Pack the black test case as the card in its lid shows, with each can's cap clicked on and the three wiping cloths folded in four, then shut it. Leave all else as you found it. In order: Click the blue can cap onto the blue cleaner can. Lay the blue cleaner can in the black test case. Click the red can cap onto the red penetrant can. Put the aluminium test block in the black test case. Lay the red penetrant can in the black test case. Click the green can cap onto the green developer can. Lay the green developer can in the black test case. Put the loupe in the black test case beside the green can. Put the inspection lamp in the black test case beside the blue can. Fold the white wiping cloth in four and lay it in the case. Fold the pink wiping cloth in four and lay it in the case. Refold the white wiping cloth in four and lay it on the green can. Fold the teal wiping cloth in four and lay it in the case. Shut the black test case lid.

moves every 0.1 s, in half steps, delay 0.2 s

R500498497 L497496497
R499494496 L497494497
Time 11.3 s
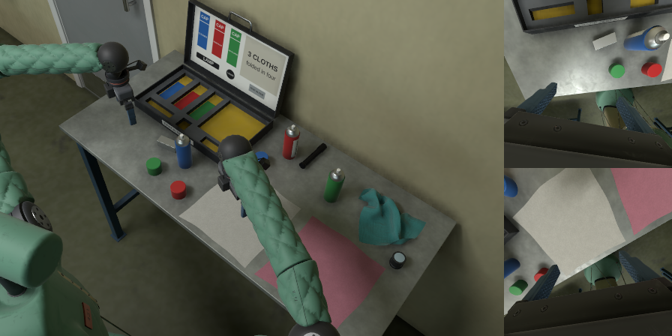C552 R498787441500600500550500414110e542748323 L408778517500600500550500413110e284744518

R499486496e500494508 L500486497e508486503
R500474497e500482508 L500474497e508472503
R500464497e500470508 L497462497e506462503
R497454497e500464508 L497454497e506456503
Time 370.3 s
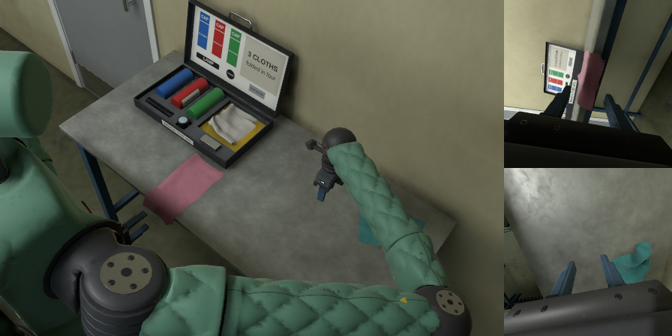C552 R564782446500600500556500583046e590705324 L428830449563506577496600495058e322769493

L516508520506498495500e498510489
L518506522504500496500
L520502525
L520498525501500499497
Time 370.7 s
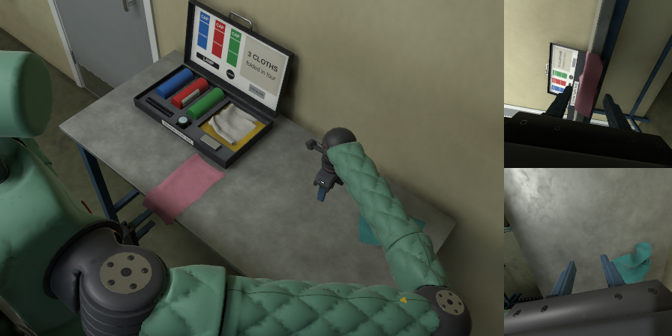C552 R564782446500600500556500583046e590704324 L432832453563500578500600500058e321771490

L518498525
R497496497 L518498525
L518498522
L515498519
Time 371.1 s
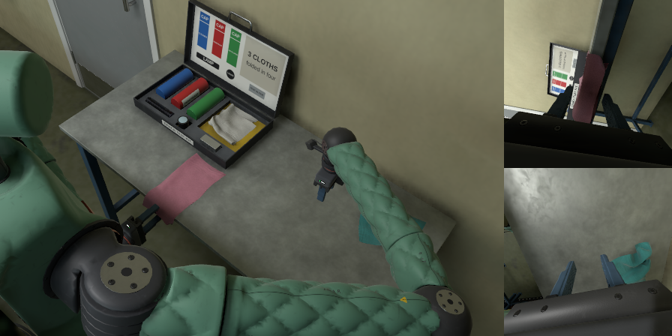C552 R564782446499600500556500583046e590704323 L436832459563500578500600500055e323771491

L511498514e514494512
L507498510
hold
hold
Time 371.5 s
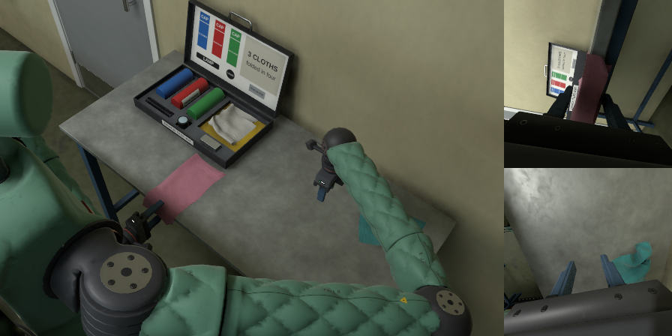C552 R564782446500600500556500583046e590704323 L439832462563500578500600500055e325770493

hold
L499496499
L499492499
L499490499
L497488497
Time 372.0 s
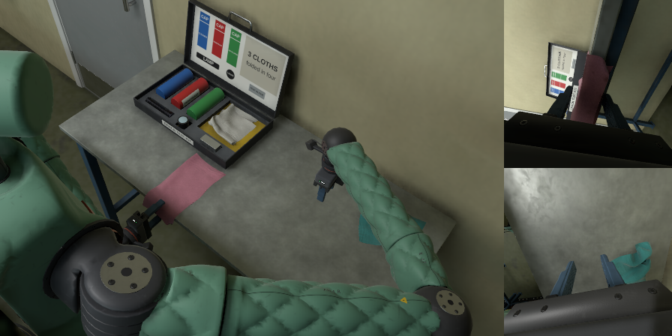C552 R564782446500600500556500583046e590704323 L439832462563500578500600500055e324770493

L496486496
L493486496
L490490493
L489492488
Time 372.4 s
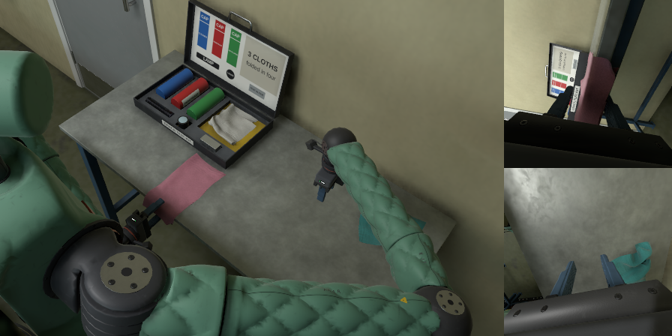C552 R564782446500600500556500583046e590704323 L439830462563500578500600500055e323769493

L489492486
L489492488
L490492490
L492490491500500500500
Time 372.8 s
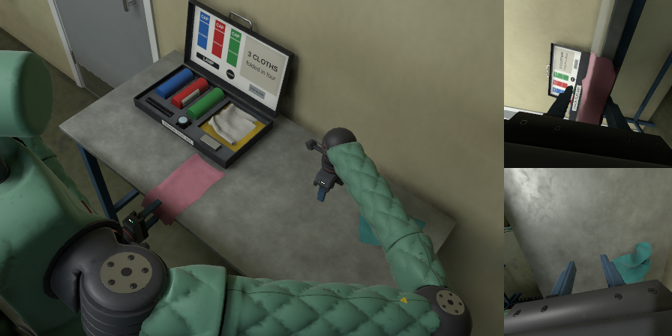C552 R564782446500600500556500583046e590704323 L437828459563500578500600500055e322769493

L492486491
L492484494
L495484494e503492509
L496484496
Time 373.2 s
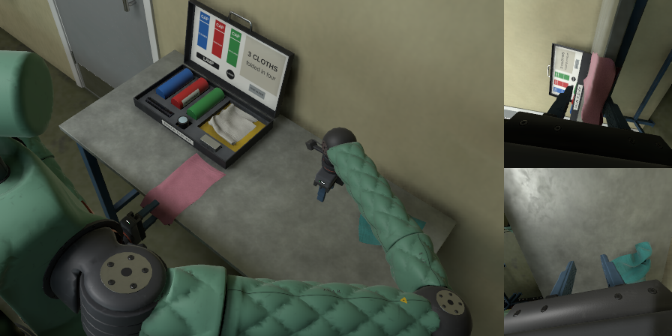C552 R564782446500600500556500583046e590704323 L436826458563500578500600500055e321769492

L497486497
L497488497
L497488497
L497490497
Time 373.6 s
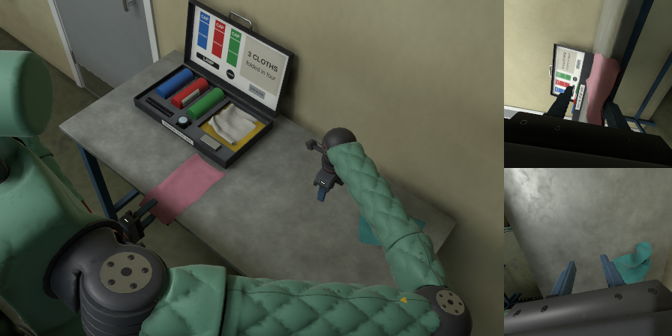C552 R564782446500600500556500583046e590704323 L435824457563500578500600500055e321767493

hold
hold
hold
L500506500500500500495
L500512500
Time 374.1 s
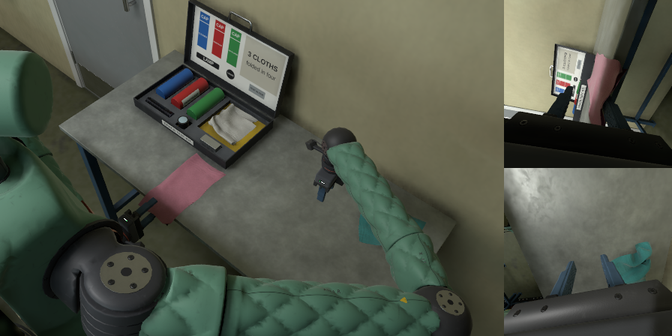C552 R564782446500600500556500583046e590704323 L435823457563500578500600500055e320767493

L500516500
L499516499
L499516501500500500495
L499514501
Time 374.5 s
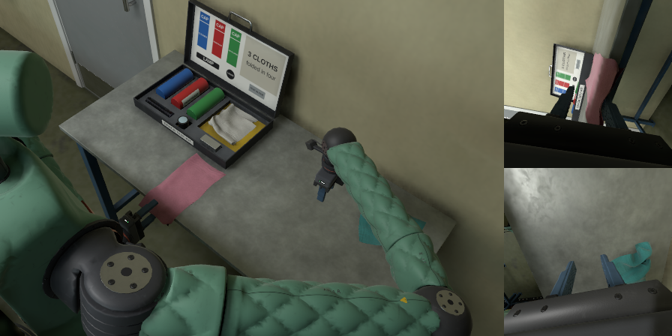C552 R564782446500600500556500583046e590704323 L435826457563500578500600500050e321769492

L500508500500500500495
L499502499
L497498500500500500495
hold
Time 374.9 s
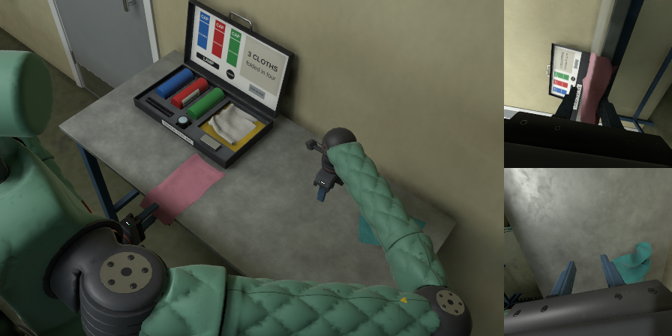C552 R564782446500600500556500583046e590704323 L436828458563500578500600500040e321769492

L497498500500500500495
hold
L499498499500500500495
hold
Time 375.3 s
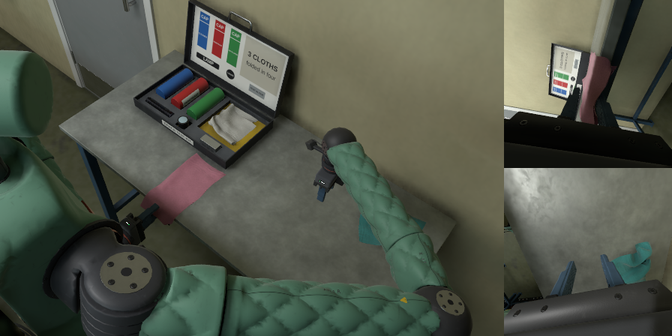C552 R564782446500600500556500583046e590704323 L435828458563500578500600500030e321769492

L499498499500500500495
hold
L497498500500500500495
hold
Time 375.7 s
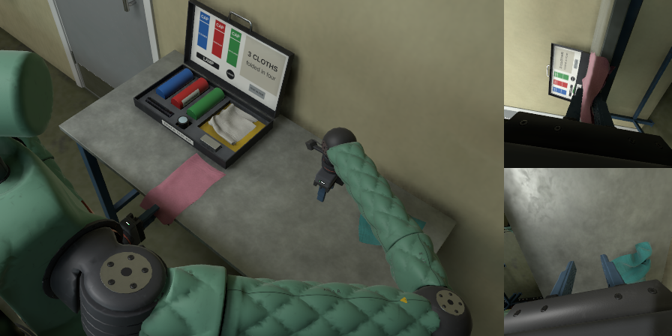C552 R564782446500600500556500583046e590704323 L435828458563500578500600500020e321769492

L499498499500500500495
Le510498507
L499498499500500500497
hold
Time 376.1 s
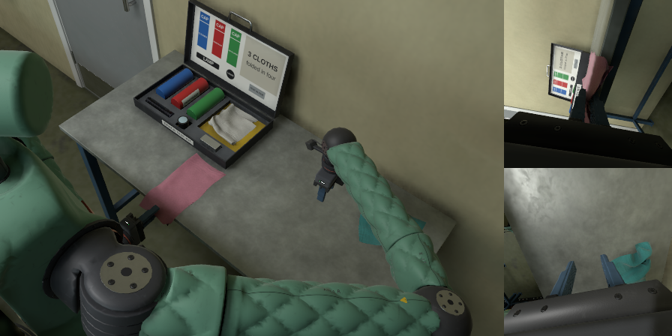C552 R564782446500600500556500583046e590704323 L435828458563501578499600500010e321769492

L499498499500500500497
hold
hold
L497498500
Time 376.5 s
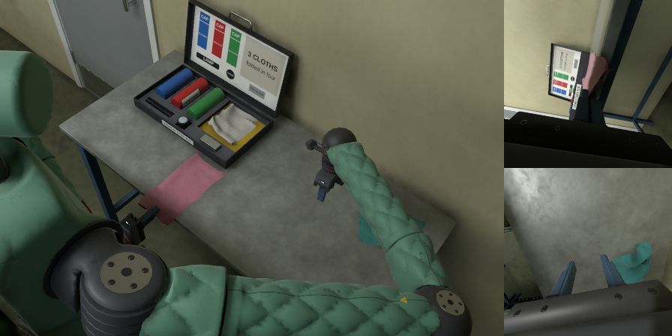C552 R564782446500600500556500583046e590704323 L436828458563501578499600500002e322769492

hold
L499494501499500501505
L503484503494500503500
L505474506490500507500
L508462512484500512500
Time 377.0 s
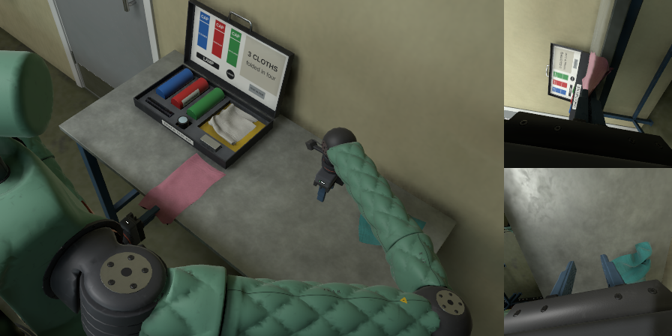C552 R564782446500600500556500583046e590704323 L436827458563503578498600498002e321768493

L511452514480500516500
L511444517477500519500e491452534
L512442516477502519500e493450537
L514438517474502519500e493448537
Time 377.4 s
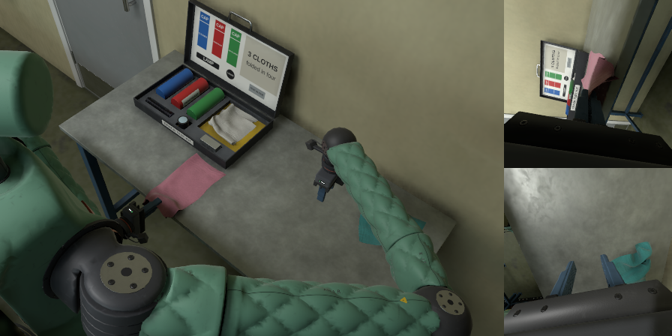C552 R564782446500600500556500583046e590704323 L438818461562520576487598484002e318761498

L514440517474500519500e498454532
L515438519474500522500e502452534
L515440519474500522500e507450534
L516438520474500522500
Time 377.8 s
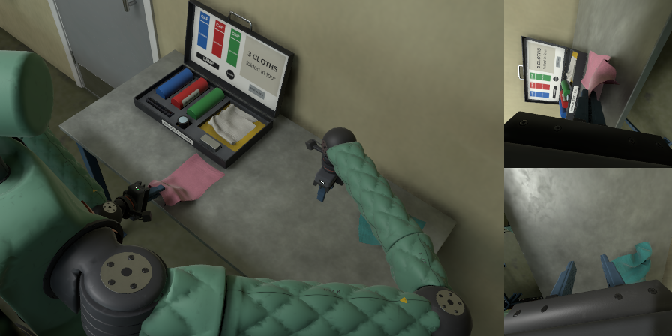C552 R564782446500600500556500583046e590704323 L441806465557543570473590467002e317751504

L518436522474500522500
L521438522475500520500
L520436525473500520500
L519438523473500520500e527442538
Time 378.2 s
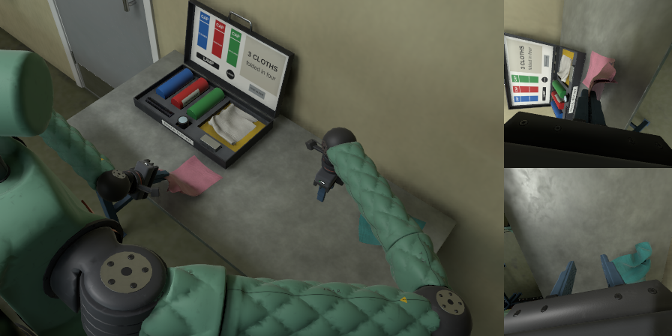C552 R564782446500600500556500583046e590704323 L446793470549564560460577451002e319741511

L519434523474500522500e533440538
L521436522474500522500e534446534
L519438520474500522500e532448531
L518436522474500522500e533448529
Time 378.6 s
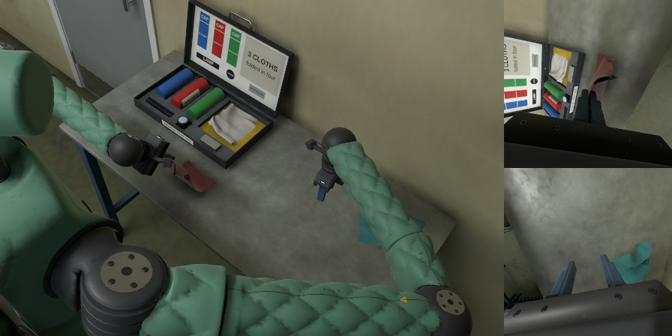C552 R564782446500600500556500583046e590704323 L450780475538580546449559438002e324729518

L519434523474500522500e535450528
L521436522473500520500e536454524
L523438525473500520500
L525442526475500520500
